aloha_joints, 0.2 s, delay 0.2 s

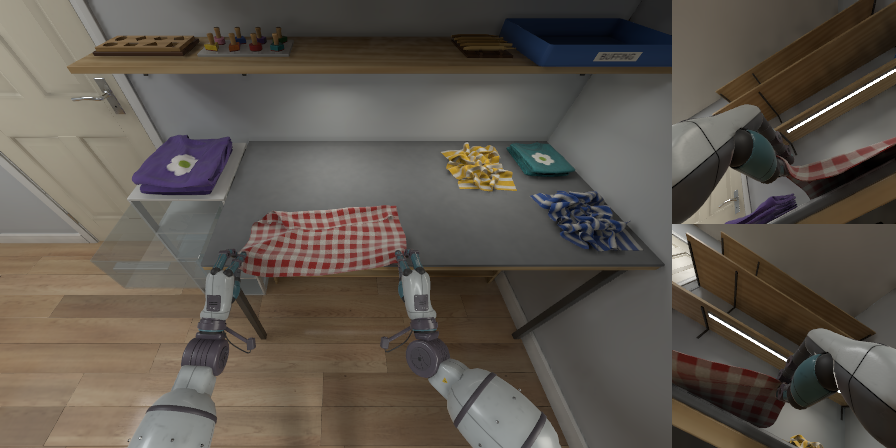R joints 7 35 -34 106 -115 -50 134, 584 -187 868, 97 5 -22, 22 1 98, 0, tips 21 48 154, 31 64 155, 6 62 153. L joints -4 14 1 105 11 30 2, 583 274 867, 97 -7 -22, -22 1 -97, 0, tips 18 -50 154, 32 -62 155, 5 -64 154. Torso joints 522. Base. Head 0 49. Camera 162 0 1493, 66 0 -75, 0 -100 0
[-0.072, 0.240, 0.011, 1.831, 0.200, 0.529, 0.039, 0.00, 0.018, -0.050, 0.154, 0.032, -0.062, 0.155, 0.005, -0.064, 0.154, 0.120, 0.614, -0.592, 1.854, -2.004, -0.874, 2.332, 0.00, 0.021, 0.048, 0.154, 0.031, 0.064, 0.155, 0.006, 0.062, 0.153, 0.522, 0.000, 0.000, 0.000, -0.001, 0.852]

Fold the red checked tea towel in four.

[-0.091, 0.268, 0.040, 1.989, 0.224, 0.259, 0.047, 0.00, 0.026, -0.091, 0.133, 0.027, -0.036, 0.141, 0.007, -0.053, 0.148, 0.072, 0.620, -0.493, 2.011, -1.770, -0.681, 2.115, 0.00, 0.026, 0.089, 0.134, 0.027, 0.035, 0.141, 0.007, 0.051, 0.147, 0.522, 0.000, 0.000, 0.000, -0.003, 0.851]
